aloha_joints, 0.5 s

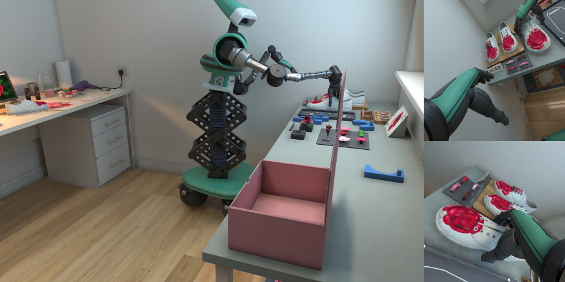R joints 70 20 -42 49 77 -75 -60, 656 -134 40, 0 0 -100, 31 95 0, 88, tips 15 -4 124, 21 98 126, 4 98 125, -12 99 122, -28 97 106. L joints 15 -13 -18 140 -22 -110 1, 416 113 138, 0 0 -100, -100 0 0, 96, tips 15 12 123, 21 -106 124, 4 -106 125, -13 -107 122, -28 -104 102. Torso joints 203. Base. Camera 164 -2180 519, -10 94 -34, 99 10 -2
[0.254, -0.232, -0.317, 2.449, -0.384, -1.923, 0.018, 1.00, 0.015, 0.012, 0.123, 0.021, -0.106, 0.124, 0.004, -0.106, 0.125, -0.013, -0.107, 0.122, -0.028, -0.104, 0.102, 1.218, 0.346, -0.739, 0.855, 1.341, -1.308, -1.045, 0.91, 0.015, -0.004, 0.124, 0.021, 0.098, 0.126, 0.004, 0.098, 0.125, -0.012, 0.099, 0.122, -0.028, 0.097, 0.106, 0.203, 0.000, 0.000, 0.000]

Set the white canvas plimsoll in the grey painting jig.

[0.254, -0.232, -0.317, 2.448, -0.384, -1.922, 0.018, 1.00, 0.015, 0.012, 0.123, 0.021, -0.106, 0.124, 0.004, -0.106, 0.125, -0.013, -0.107, 0.122, -0.028, -0.104, 0.102, 1.205, 0.340, -0.740, 0.841, 1.333, -1.284, -1.066, 0.88, 0.015, 0.000, 0.124, 0.021, 0.096, 0.126, 0.004, 0.095, 0.125, -0.012, 0.097, 0.122, -0.028, 0.094, 0.107, 0.203, 0.000, 0.000, 0.000]
